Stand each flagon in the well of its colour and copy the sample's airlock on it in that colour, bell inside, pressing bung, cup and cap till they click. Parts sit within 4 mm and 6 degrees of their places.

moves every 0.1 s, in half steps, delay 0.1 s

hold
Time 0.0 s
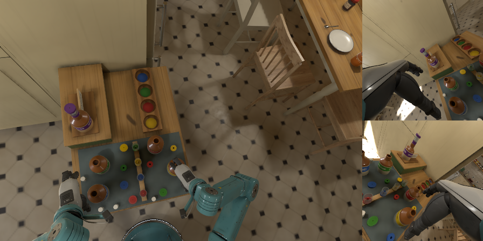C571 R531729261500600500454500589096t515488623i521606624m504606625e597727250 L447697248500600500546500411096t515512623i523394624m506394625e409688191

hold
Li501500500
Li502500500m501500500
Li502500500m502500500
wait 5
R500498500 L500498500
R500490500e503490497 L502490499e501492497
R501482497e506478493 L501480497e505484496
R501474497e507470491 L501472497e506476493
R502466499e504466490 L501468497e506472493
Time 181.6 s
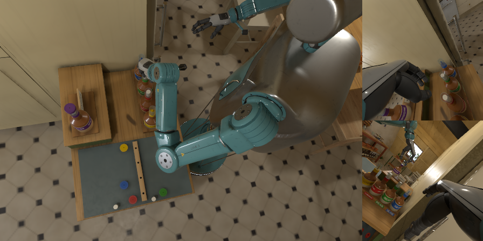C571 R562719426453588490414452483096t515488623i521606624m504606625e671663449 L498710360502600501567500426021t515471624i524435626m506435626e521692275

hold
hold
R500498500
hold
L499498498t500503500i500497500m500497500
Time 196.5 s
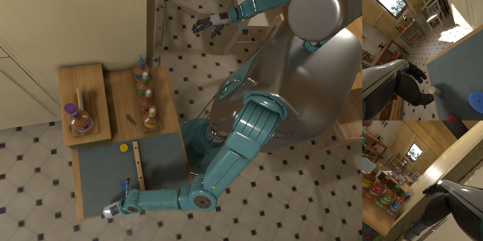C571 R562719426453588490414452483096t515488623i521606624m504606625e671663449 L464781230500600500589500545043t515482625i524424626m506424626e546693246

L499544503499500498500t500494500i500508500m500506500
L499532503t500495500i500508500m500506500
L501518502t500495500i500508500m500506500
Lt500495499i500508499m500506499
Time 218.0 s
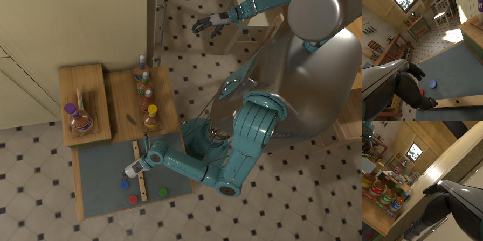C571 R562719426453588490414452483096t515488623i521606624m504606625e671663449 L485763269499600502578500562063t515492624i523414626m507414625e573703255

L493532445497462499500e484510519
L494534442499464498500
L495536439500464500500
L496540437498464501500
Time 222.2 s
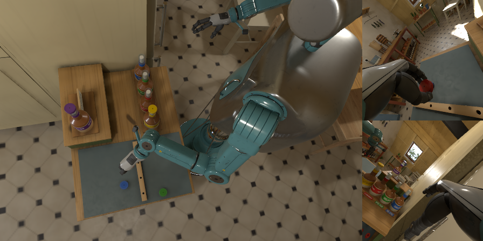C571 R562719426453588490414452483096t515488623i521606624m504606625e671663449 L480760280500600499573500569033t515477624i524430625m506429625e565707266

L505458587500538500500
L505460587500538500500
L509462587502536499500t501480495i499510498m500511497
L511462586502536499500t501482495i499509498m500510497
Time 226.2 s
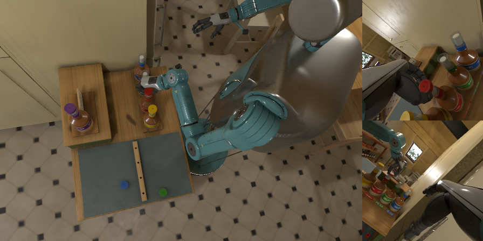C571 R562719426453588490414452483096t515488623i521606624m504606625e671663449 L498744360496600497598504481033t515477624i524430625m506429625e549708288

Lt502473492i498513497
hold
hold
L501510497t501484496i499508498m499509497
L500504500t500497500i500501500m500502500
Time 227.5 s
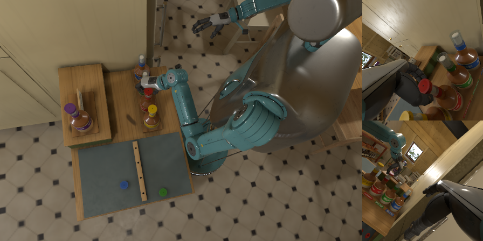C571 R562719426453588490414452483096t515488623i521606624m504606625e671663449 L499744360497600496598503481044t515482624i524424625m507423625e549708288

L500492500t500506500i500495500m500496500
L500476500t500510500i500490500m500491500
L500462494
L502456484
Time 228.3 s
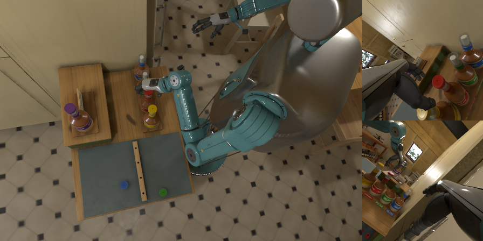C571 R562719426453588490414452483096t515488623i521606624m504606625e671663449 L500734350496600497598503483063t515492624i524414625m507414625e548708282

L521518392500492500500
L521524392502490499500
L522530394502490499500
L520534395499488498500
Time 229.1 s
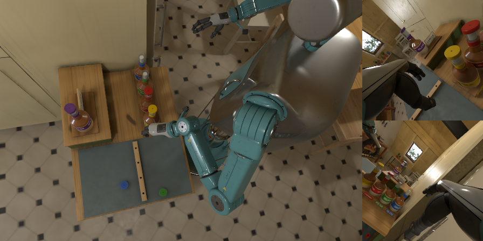C571 R562719426453588490414452483096t515488623i521606624m504606625e671663449 L509746303499600498600501499063t515492624i524414625m507414625e567690237

L520546399500486500500
L520546399500488500500
L520548401500488500500
L520552401500488500500e533460476
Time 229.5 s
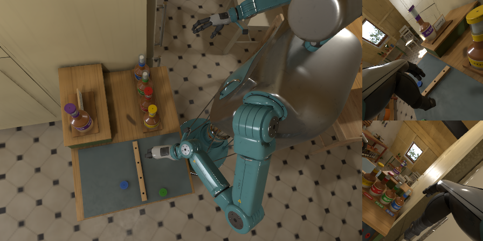C571 R562719426453588490414452483096t515488623i521606624m504606625e671663449 L513756281499600499600501508063t515492624i524414625m507414625e576679228

L521556403501488497500
L517556404501490497500
L519560408500490500500
L518566411500490500500
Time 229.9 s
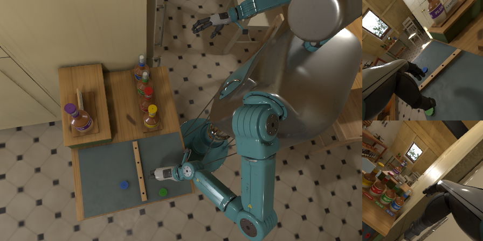C571 R562719426453588490414452483096t515488623i521606624m504606625e671663449 L517768261500600500599500516063t515492624i524414625m507414625e582674226

L517572420500492500500
L512574433500494500500e512530525
L511568452500496500500e505536528
L505552476e502532525
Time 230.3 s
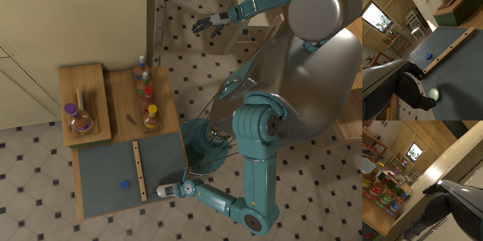C571 R562719426453588490414452483096t515488623i521606624m504606625e671663449 L519782248501600500598499520063t515492624i524414625m507414625e585678229

L503532492
hold
L500502500
hold
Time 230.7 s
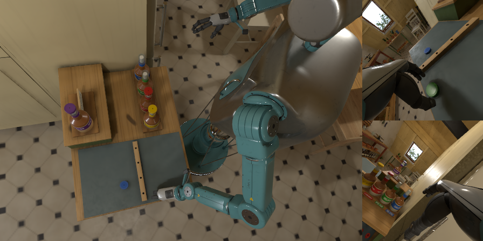C571 R562719426453588490414452483096t515488623i521606624m504606625e671663449 L520788246501600500598499520063t515492624i524414625m507414625e586683233

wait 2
L497522499t500493500i500506500m500505500
L496540500499498503500t500487500i500512500m500511500
L498544501t500487500i500512500m500512500
L500534500500500500500t500489500i500512500m500512500
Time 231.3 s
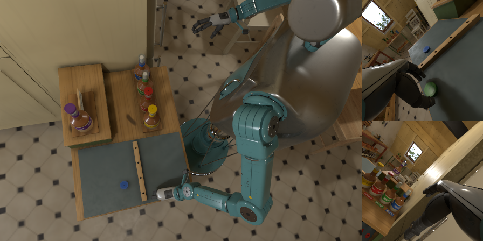C571 R562719426453588490414452483096t515488623i521606624m504606625e671663449 L519792246500600500598500521052t515486624i524420625m507419625e585687236

L500518500t500491500i500512500m500511500
Lt500502500i500502500m500501500
Lt501491498i499502499m499502499
Lt503479495i499506498m499506497
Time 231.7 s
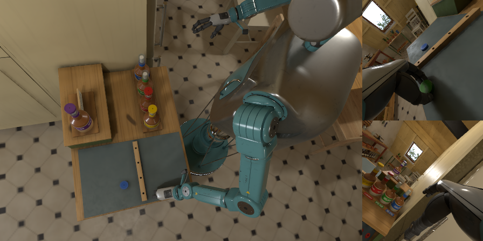C571 R562719426453588490414452483096t515488623i521606624m504606625e671663449 L519796246500600500598500521036t514480625i524430626m507429626e585690240

Lt503472492i498511497m499511496
Li499512497
Lt503473491i498515496m500514495
hold
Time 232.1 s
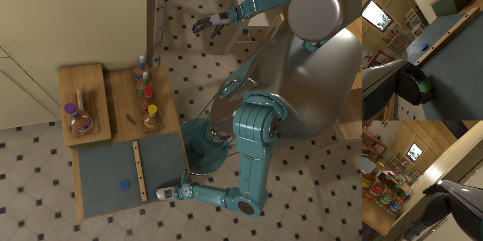C571 R562719426453588490414452483096t515488623i521606624m504606625e671663449 L520796246500600500598500521033t515477624i524429625m506429625e585690240

Lt502473492m500514496
L498492501
L498474501
L490452508
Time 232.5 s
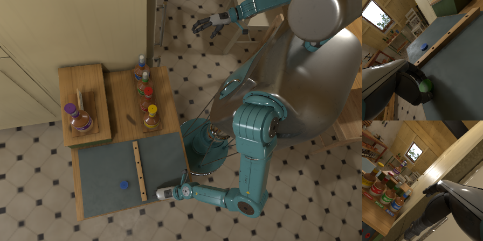C571 R562719426453588490414452483096t515488623i521606624m504606625e671663449 L519795246500600500598500521033t515477624i524429625m506429625e585688238

L480430521500504500500e485450448
L471420540500508500500e472448447
L462422556500510500500e460456456
L456428567500512500500e450468468
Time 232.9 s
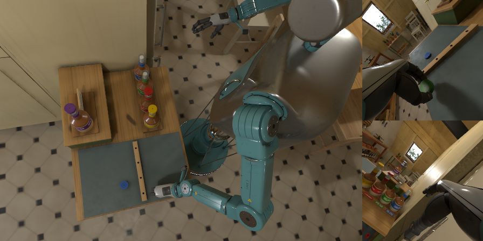C571 R562719426453588490414452483096t515488623i521606624m504606625e671663449 L515780252500600500598500517033t515477624i524429625m506429625e580679228

L455434576500514500500e446480479
L455438581500514500500e441490487
L457444585500516500500
L457448586500518500500
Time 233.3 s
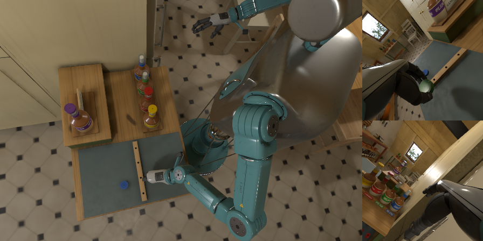C571 R562719426453588490414452483096t515488623i521606624m504606625e671663449 L506767268499600499600501508033t515477624i524429625m506429625e568676225

L459450590502518499500
L462452593502518499500
L465456594500520500500
L466458596500520500500e437524532
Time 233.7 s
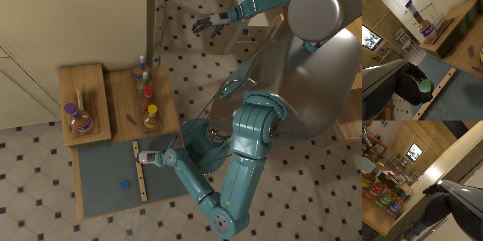C571 R562719426453588490414452483096t515488623i521606624m504606625e671663449 L498757285500600500600500496033t515477624i524429625m506430625e559679227

L469458599500520500500
L474460601500520500500
L479462602502520499500
L481464603502520499500
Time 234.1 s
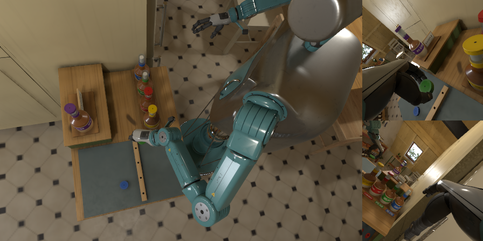C571 R562719426453588491414452483096t515488623i521606624m504606625e671663449 L492749305499600499598500482033t515477624i524429625m506430625e547685236

L482466604500520500500
L486468605500520500500
L489468606502520499500
L493470604502520499500
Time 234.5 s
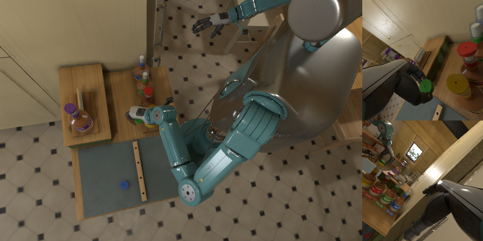C571 R562719426453588491414452483096t515488623i521606624m504606625e671663449 L489741330500600499594500466033t515477624i524429625m506430625e536695255

L498472607500518500500
L501474608500516500500e466516592
L503476609500514500500e469510593
L509478608502514499500
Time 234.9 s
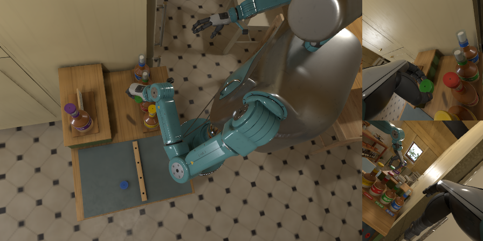C571 R562719426453588491414452483096t515488623i521606624m504606625e671663449 L488735353500600499589500454033t515477624i524429625m506430625e529699275

L513482607502514499500
L516490604501510502500
L519500594501508502500
L519508572
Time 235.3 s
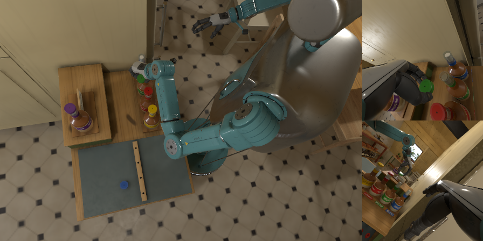C571 R562719426453588491414452483096t515488623i521606624m504606625e671663449 L491732372500600499585500447033t515477624i524429625m506430625e528699290

L514516544
L506516521
L502510506
L500504500
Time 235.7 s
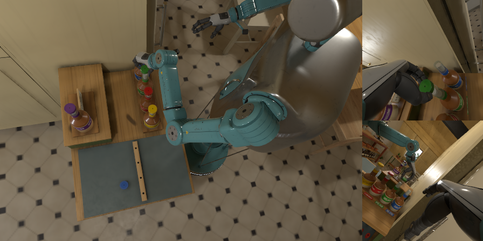C571 R562719426453588490414452483096t515488623i521606624m504606625e671663449 L494735383500600499584500446033t515477624i524429625m506430625e529699299

hold
hold
hold
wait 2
L500512500500500496500
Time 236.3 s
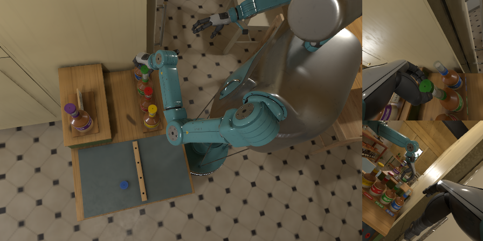C571 R562719426453588490414452483096t515488623i521606624m504606625e671663449 L494735383499600500584500446033t515477624i524429625m506430625e530699299

L501524497500500494500
L501526497
L500520500499500498500
L501516502
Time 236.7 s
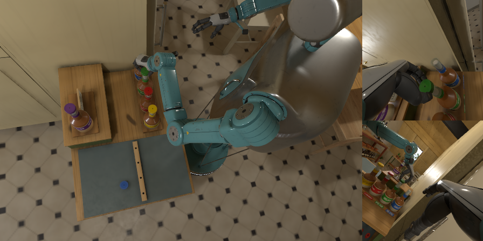C571 R562719426453588490414452483096t515488623i521606624m504606625e671663449 L494739383502600499584498446033t515477624i524429625m506430625e530700299

L500512500
L500506500
L500502500
hold
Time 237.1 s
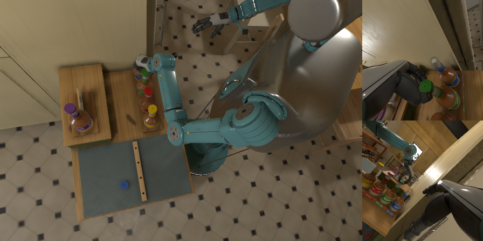C571 R562719426453588490414452483096t515488623i521606624m504606625e671663449 L494742383503600499584497446033t515477624i524429625m506430625e531700299

hold
L502510499
L501518497
L503520497t501473492m500514495
L504522494
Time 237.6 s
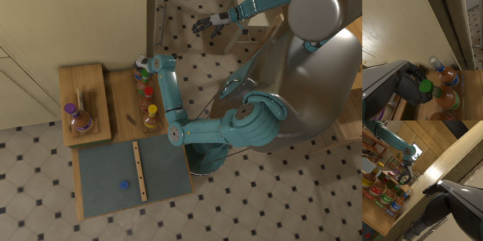C571 R562719426453588490414452483096t515488623i521606624m504606625e671663449 L494743383502600500584498446033t515477624i524429625m506430625e531700299

hold
hold
L501510497t502476493i499512497m500511496
L500504500t500490498i499505499m500505499
L500504500t500501500i500499500m499500500
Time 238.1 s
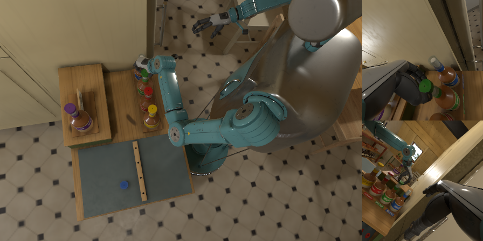C571 R562719426453588490414452483096t515488623i521606624m504606625e671663449 L494743383502600500584498446033t514477624i524430625m507430624e531700299

Lt500501500m500499500
Lt500501500i500498500m500498500
Lt500501500i500498500m500498500
Lt500504500i500496500m500496500
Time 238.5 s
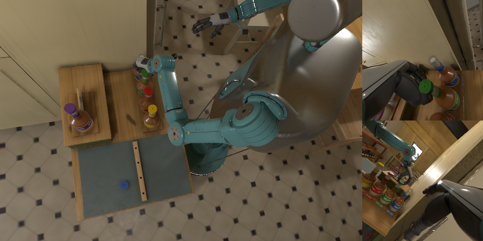C571 R562719426453588490414452483096t515488623i521606624m504606625e671663449 L494744383503600499584498446037t514480624i524428625m506428625e531700299

Lt501505500i500495500m500495500
Lt501503500
L500496500t501502500
L500484500t500507500i500494500m500493500
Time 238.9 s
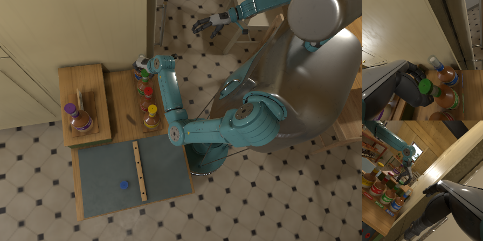C571 R562719426453588490414452483096t515488623i521606624m504606625e671663449 L494744383503600499584497446046t515484624i524423625m506423625e531700299

L497470499t500509500i500492500m500491500
L495460489e483492490
L490458476
L482468451500496500500
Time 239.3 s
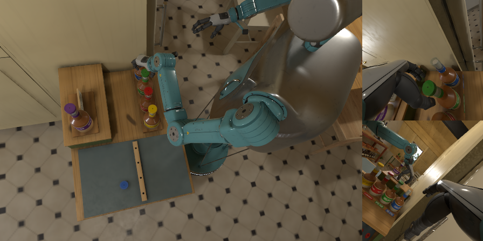C571 R562719426453588490414452483096t515488623i521606624m504606625e671663449 L493737382503600499584498446063t515492624i524415625m506414625e529699297

L476482425500494500500
L472500405500492500500
L471514397500488500500
L472524395500486500500
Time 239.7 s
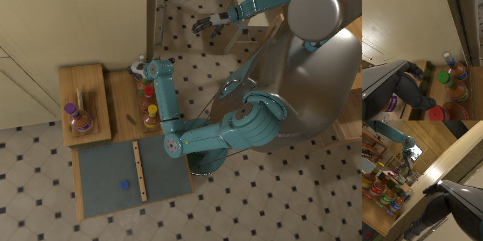C571 R562719426453588490414452483096t515488623i521606624m504606625e671663449 L489734368502600500586498449064t515493624i524414625m506414625e528699286

L475528396498486501500
L475532396498484501500e514484417
L476534398500482500500
L478536397500482500500
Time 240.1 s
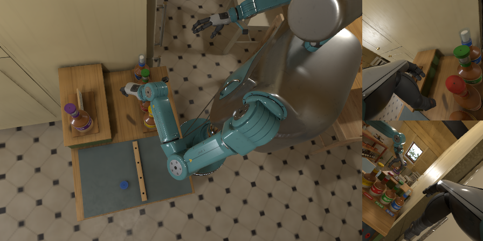C571 R562719426453588490414452483096t515488623i521606624m504606625e671663449 L483741343502600500592498460064t515493624i524414625m506414625e532696263

L479538396498482501500
L482540397498482501500
L482542397500480500500
L482544397501480502500
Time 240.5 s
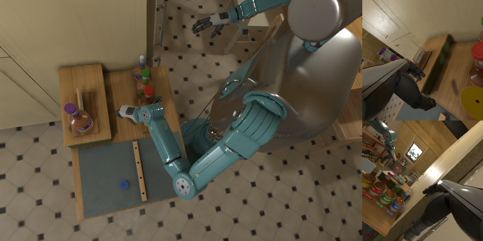C571 R562719426453588490414452483096t515488623i521606624m504606625e671663449 L479748324502600500596498470064t515493624i524414625m506414625e536693252

L485544398499480503500e524476452
L487546399498482501500
L487546399498482501500
L489548399500482500500
